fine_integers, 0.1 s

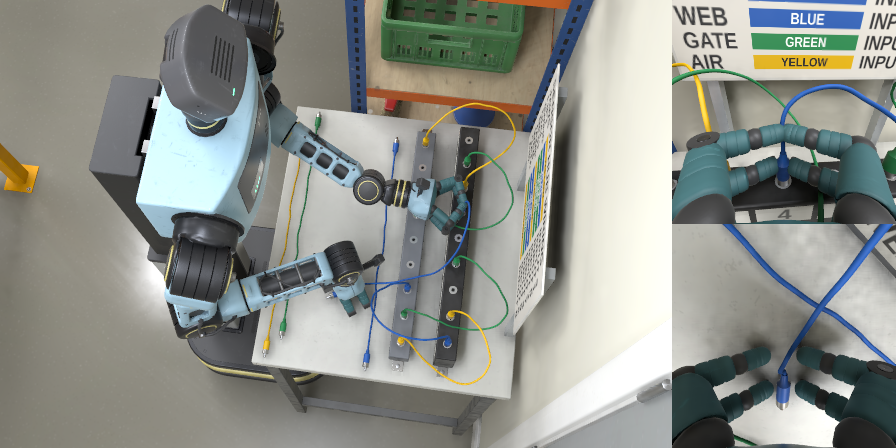R 278 -102 -7, 0 0 -100, 59 -81 0, 21, tips 19 -19 109, 19 18 109, -19 18 109, -19 -18 108. L 523 77 125, 100 -7 -5, -8 -100 -1, 0, tips 19 4 107, 19 -5 106, -19 -12 108, -19 10 107. Base. Camera 406 -585 1849, -9 32 -94, 99 14 -4
27790,-10242,-702,-29878,-9701,-34,2105,1857,-1875,10898,1857,1850,10883,-1857,1804,10861,-1857,-1789,10850,52308,7652,12530,22425,-912,21301,0,1857,409,10680,1857,-543,10645,-1857,-1164,10759,-1857,1039,10671,0,0,0

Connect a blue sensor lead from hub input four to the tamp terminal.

27799,-10167,-1138,-29966,-9332,-2,2100,1857,-1870,10904,1857,1849,10879,-1857,1803,10866,-1857,-1779,10854,52277,7653,12491,22419,-906,21302,0,1857,-850,9514,1857,1268,8790,-1857,841,8866,-1857,-861,8871,4,0,-1
